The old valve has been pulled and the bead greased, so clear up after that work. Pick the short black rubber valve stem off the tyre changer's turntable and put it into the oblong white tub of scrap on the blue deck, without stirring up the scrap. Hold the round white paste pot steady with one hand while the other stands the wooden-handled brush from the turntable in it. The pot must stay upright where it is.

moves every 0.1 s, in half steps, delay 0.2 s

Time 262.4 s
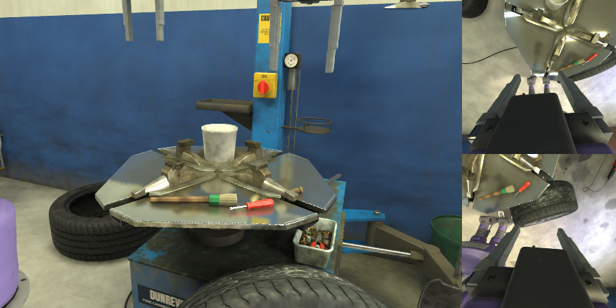C516 R529503390500600500593500464080e438438340 L445489466500600500593500464080e376451395

hold
R501510508
R503524519502504498491
R505542535505510495500
R507560551505516491482
R509570562508522487500
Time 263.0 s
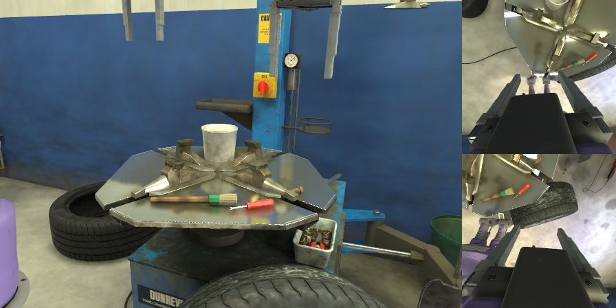C516 R530507393501600501592499461080e438438341 L445489466500600500593500464080e376451395

R510572568512526484492
R511568566513530482500
R509564564513530482491
R509564564515530482500
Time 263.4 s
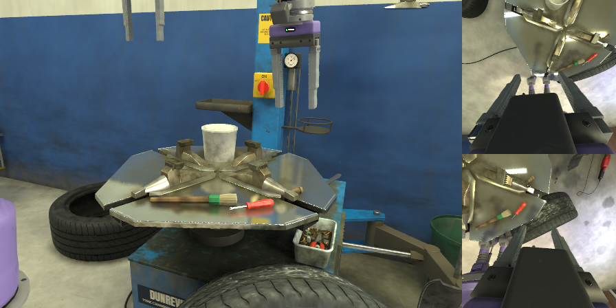C516 R531520405510599506585494448054e440438343 L445489466500600500593500464080e376451395

R509564562515530482491
R509564562513530482500
R509564562515530482500
R509568562515532482500
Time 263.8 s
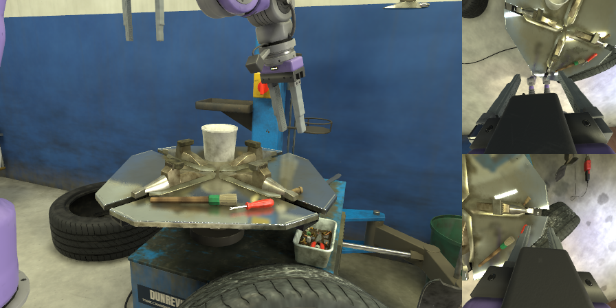C516 R534537420528595512568489427036e443440348 L445489466500600500593500464080e376451395

R510570560515532482500
R512574554514528484500
R516578545512524486500
R516570533510518489500
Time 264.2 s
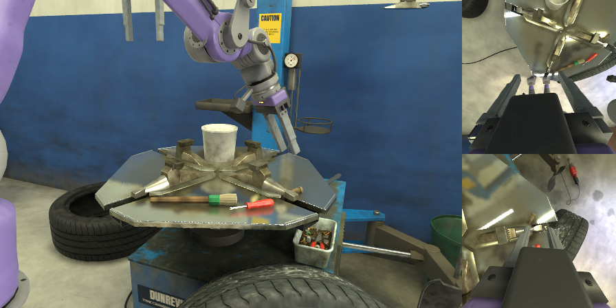C516 R536552434544589514547490412036e449445357 L445489466500600500593500464080e376451395

R516552518505512493500
R509530505
R504512501
hold
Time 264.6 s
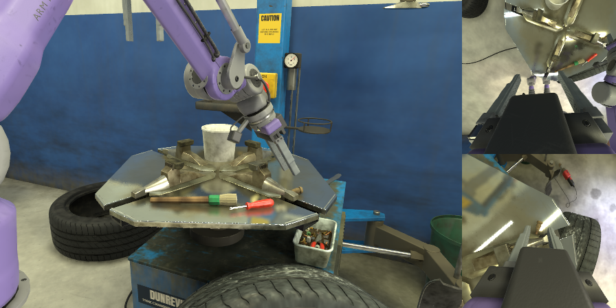C516 R539565440552585513535493407036e456453368 L445489466500600500593500464080e376451395

hold
R500502500
R504512501
R510522501
R516532502
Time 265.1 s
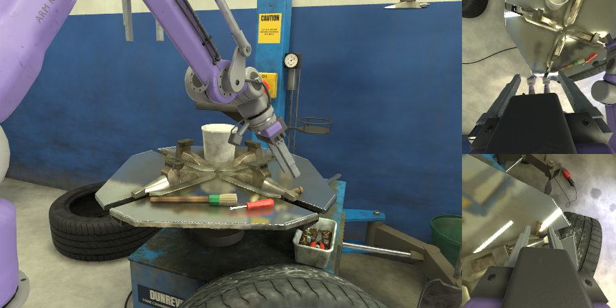C516 R539566440552585513535493407036e456453369 L445489466500600500593500464080e376451395

R518538503
R514532502
R510524501
R508518501
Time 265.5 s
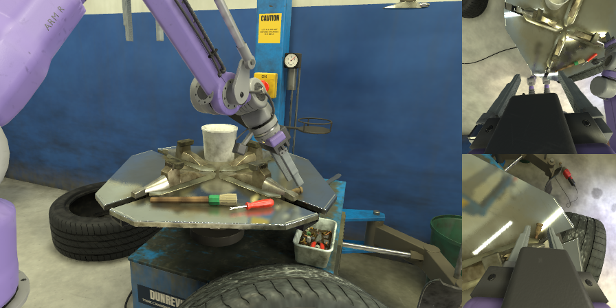C516 R542573440552585513536493407036e460458372 L445489466500600500593500464080e376451395

R508514501
R504508501
hold
hold
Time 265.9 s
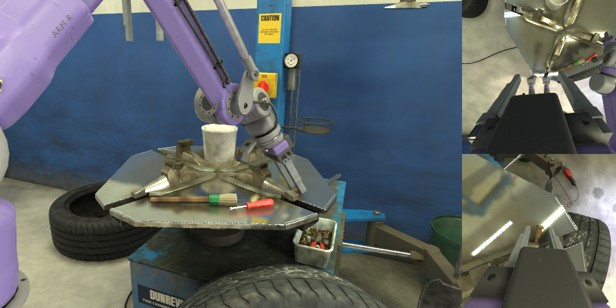C516 R544577440552585513536493407036e462460375 L445489466500600500593500464080e376451395

R500500500500500500464
hold
hold
hold
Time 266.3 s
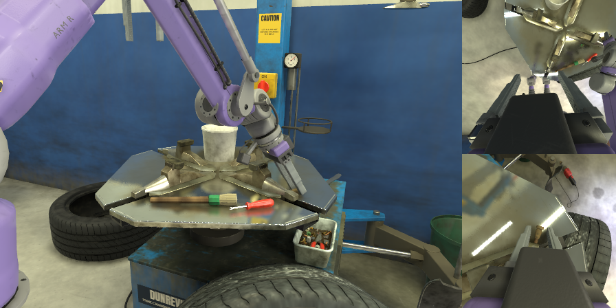C516 R544577440552585513536493407026e463461375 L445489466500600500593500464080e376451395

hold
hold
R499500504
R497490504
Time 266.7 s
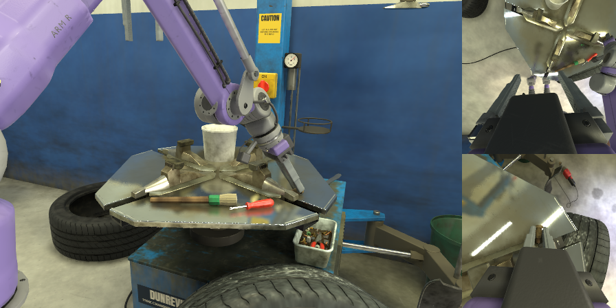C516 R544577440552584513535492407014e462460374 L445489465500600500593500464080e376451395

R494472499
R490454497
R490452497
R494462499
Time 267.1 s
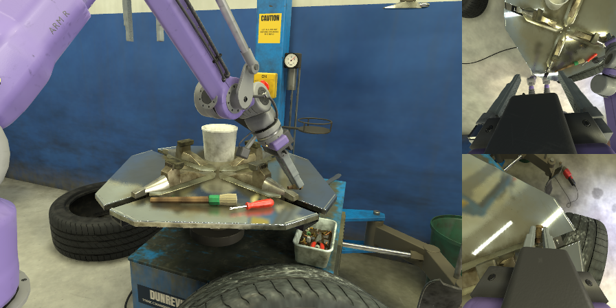C516 R544574440552585513536493407014e461459373 L446489466500600500593500464080e376451395

R496476499
hold
R500498500
hold
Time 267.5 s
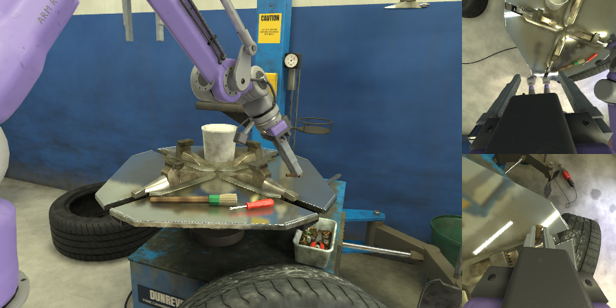C516 R542565440552585513535493407014e458454369 L445489466500600500593500464080e376451395

hold
R500484498502496500500
R503468494504490499500
R518468488504480499500
R535476485506472499500
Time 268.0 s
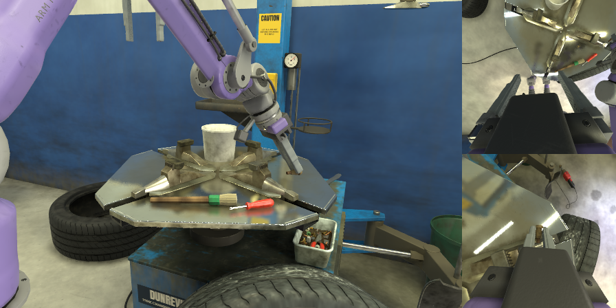C516 R542563440551585515538493408014e457453368 L445489466500600500593500464080e376451395

R551494479506466499500
R564512477508464497500
R553516481507472497500
R523508491
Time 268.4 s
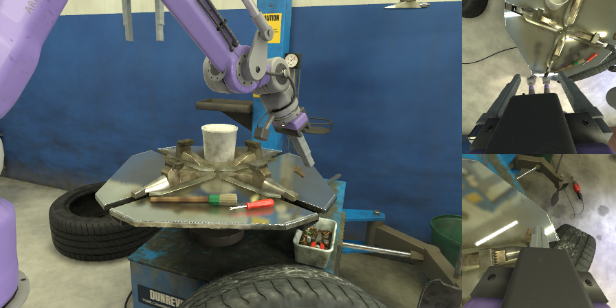C516 R551560436547583529557497418000e458451363 L445489466500600500593500464080e376451395

hold
hold
R500500500
hold
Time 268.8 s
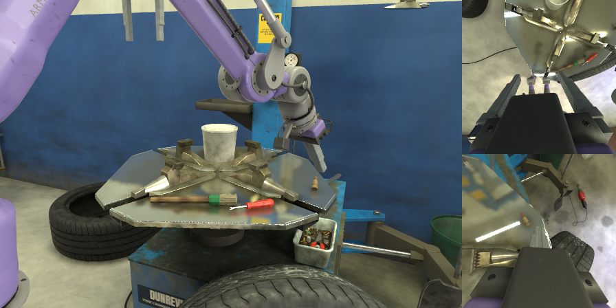C516 R556561434545582535564498423000e462452362 L445489466500600500593500464080e376451395

hold
hold
R501506510500496500538
R501512520500490502500
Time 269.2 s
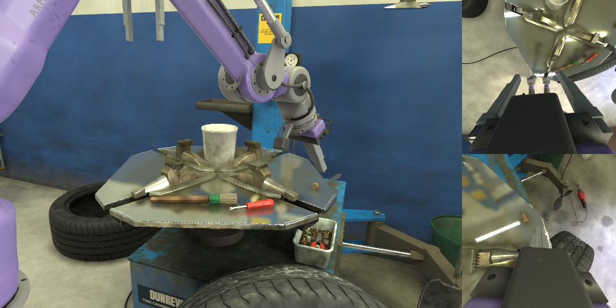C516 R556561434545582535564498423000e462452362 L445489466500600500593500464080e376451395

R502518527500480502500
R502522529498474502500
R502522529497470504500
R500522526497466504500
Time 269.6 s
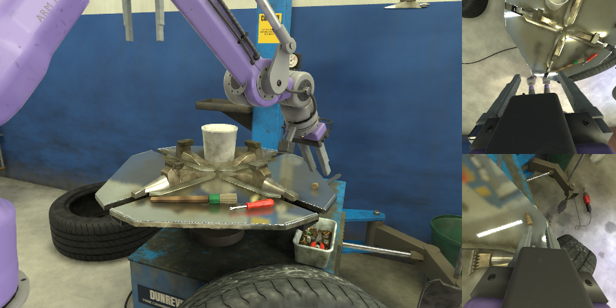C516 R556564439541582539572498430035e465455364 L445489466500600500593500464080e376451395

R501524524499468504500
R503526523499472504500
R503530521499478504500
R503532519500484502500
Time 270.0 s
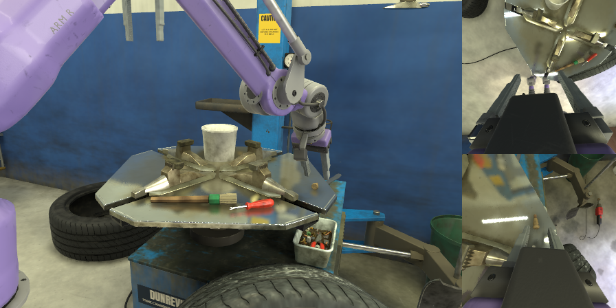C516 R556569444528584546586499449038e470460367 L445489466500600500593500464080e376451395

R502526514500490500500
R503520510500494500500
R503518507
R503516505500498502500
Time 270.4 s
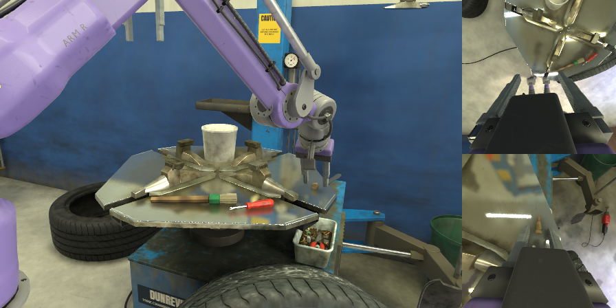C516 R557575448523585548591500458038e475465369 L445489466500600500593500464080e376451395

R501510504
hold
hold
R498500500500500498462
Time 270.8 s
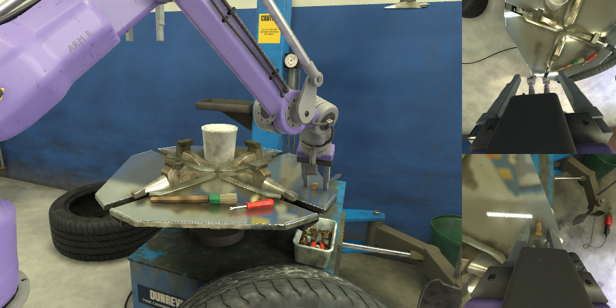C516 R558578449521585549592501460038e477468371 L445489466500600500593500464080e376451395

hold
R500500500
hold
hold
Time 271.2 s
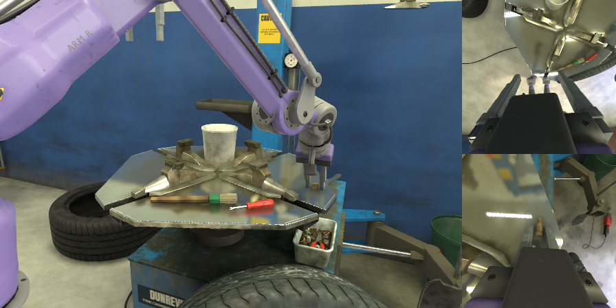C516 R557578449522585549592500460018e477468371 L445489466500600500593500464080e376451395

hold
R500498498
R500490498
R498480498
R497468495
R497460493
